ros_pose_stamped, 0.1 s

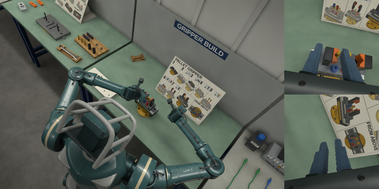R 542 -244 175, 66 -2 -75, 68 -41 61, 14. L 559 -5 180, 70 -23 -68, -32 -95 -1, 34. Base. Camera -185 -212 1253, 55 17 -82, 44 -89 11
right_pose: {position: {x: 0.5418, y: -0.2442, z: 0.1751}, orientation: {x: 0.787, y: 0.507, z: 0.290, w: 0.200}}
right_gripper: {position: 0.0140}
left_pose: {position: {x: 0.5593, y: -0.0054, z: 0.1800}, orientation: {x: 0.904, y: -0.151, z: 0.395, w: 0.061}}
left_gripper: {position: 0.0345}
base: {forward: 0.0000, left: 0.0000, turn_left: 0.000}

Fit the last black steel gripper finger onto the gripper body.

right_pose: {position: {x: 0.5415, y: -0.2441, z: 0.1752}, orientation: {x: 0.787, y: 0.507, z: 0.290, w: 0.200}}
left_pose: {position: {x: 0.5525, y: -0.0032, z: 0.2052}, orientation: {x: 0.904, y: -0.151, z: 0.395, w: 0.061}}
base: {forward: 0.0001, left: 0.0000, turn_left: 0.000}
